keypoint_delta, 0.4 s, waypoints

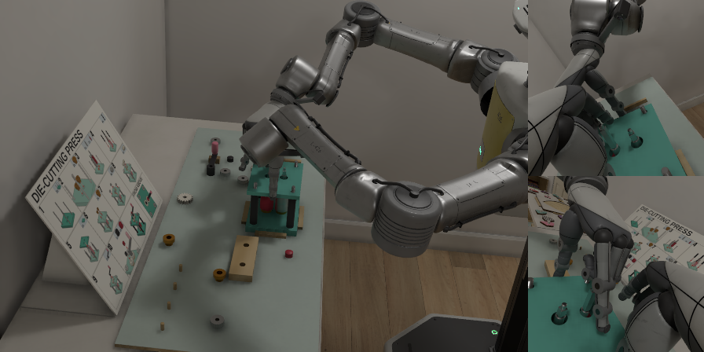R 39 825 1439, -2 96 -27, -79 -18 -59, 69, tips 9 -8 133, 16 109 135, 7 47 80, -11 44 72. L 67 819 1379, 13 95 27, 7 26 -96, 75, tips 8 14 132, 16 -109 135, 6 -47 81, -11 -44 72. Base. Camera 958, 3 51 86, 100 -5 0

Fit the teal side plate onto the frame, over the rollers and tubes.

R502497510482496483517503512t503523503i500499500m500500500r500500500 L500498489497492534502508472t505468505i500500500m501500500r500500500 B500500500
